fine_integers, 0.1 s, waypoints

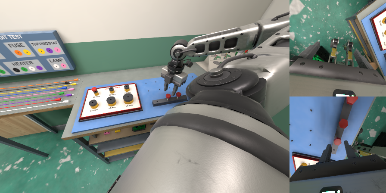R 208 -448 867, 0 0 -100, -98 20 0, 41. L 360 136 1057, 0 0 -100, 0 -100 0, 110. Base. Head -53 46. Camera 88 -65 1215, 42 -56 -72, -80 -60 0
20803,-44780,86693,19846,-24311,-31,4079,36044,13573,105731,31412,10,3,11000,0,0,0,-9310,8003

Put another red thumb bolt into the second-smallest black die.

20789,-44760,84523,19794,-24352,-36,4079,36101,13563,105690,31411,13,1,11000,13,6,6,-9293,8002
